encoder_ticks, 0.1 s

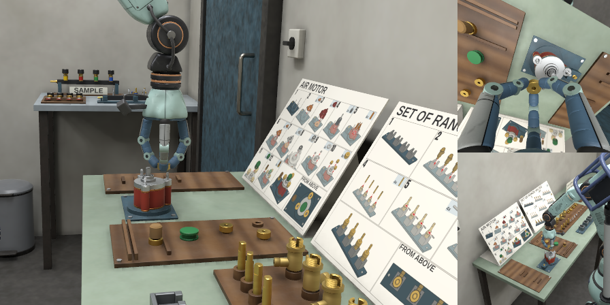R joints 0 13 120 0 39 -81, 388 2 104, -1 0 -100, 15 99 0, 20, tips 0 -18 146, 15 9 146, -16 9 146. Torso joints 277. Base. Camera 225 -1052 364, 27 94 -22, 96 -26 4
2045,2197,3415,2047,2496,1127,20,0,-18,146,15,9,146,-16,9,146,277,0,0,2048

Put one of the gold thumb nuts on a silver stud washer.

2011,2215,3398,2045,2491,1076,5,0,-6,141,1,-1,138,1,0,137,277,0,0,2048
